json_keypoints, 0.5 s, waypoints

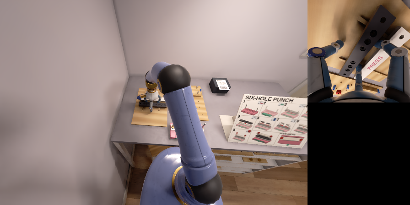R 528 210 29, 0 0 -100, 100 -1 0, 83, tips 0 -50 146, 43 25 146, -43 25 146. Base. Head 5 52. Camera 15 157 703, 62 5 -78, 8 -100 0
{"arm": {"points": [527.5, 209.7, 148.9, 476.1, 210.9, 28.8, 579.5, 209.6, 29.1], "thumb": [0.0, -49.7, 146.4], "index": [43.4, 25.1, 146.2], "middle": [-42.7, 24.7, 146.4]}, "base": [0.0, 0.0, 0.000], "head": [0.079, 0.902]}

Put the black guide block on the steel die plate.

{"arm": {"points": [527.6, 209.7, 148.8, 480.3, 211.0, 28.7, 575.7, 209.7, 29.0], "thumb": [0.0, -38.4, 149.3], "index": [42.4, 24.1, 146.2], "middle": [-41.7, 24.7, 146.4]}, "base": [0.0, 0.1, 0.000], "head": [0.079, 0.900]}
